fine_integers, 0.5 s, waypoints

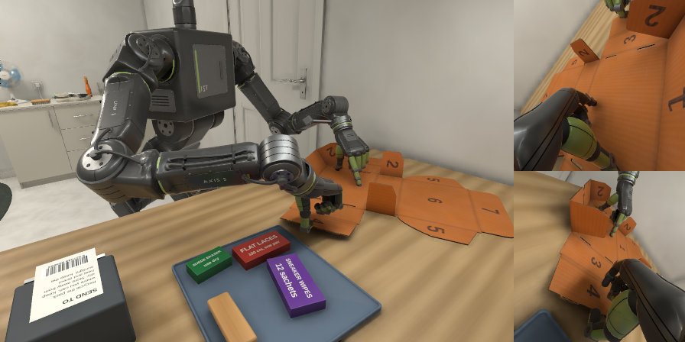R 493 -220 16, 17 9 -98, 22 97 13, 24, tips 18 20 106, 16 75 108, 6 44 74, -10 40 66, -21 39 60. L 509 79 10, 9 2 -100, -64 77 -4, 78, tips 15 18 118, 15 -105 124, 6 -44 74, -10 -40 66, -22 -39 60. Base. Camera 609 -738 349, -42 83 -38, 90 44 -3
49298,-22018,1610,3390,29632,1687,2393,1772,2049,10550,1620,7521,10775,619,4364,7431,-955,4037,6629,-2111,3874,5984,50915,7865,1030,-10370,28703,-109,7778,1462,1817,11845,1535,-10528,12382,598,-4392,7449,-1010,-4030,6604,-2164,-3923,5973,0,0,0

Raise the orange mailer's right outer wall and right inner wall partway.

49419,-20737,272,3399,29642,1672,2568,1645,1865,10656,1643,7503,10709,619,4371,7475,-974,4025,6663,-2059,3873,5935,50391,8286,-1009,-10441,28945,490,6271,1785,1562,12007,1821,-9179,12700,597,-4389,7453,-1012,-4031,6609,-2111,-3875,5901,-2,-10,-7
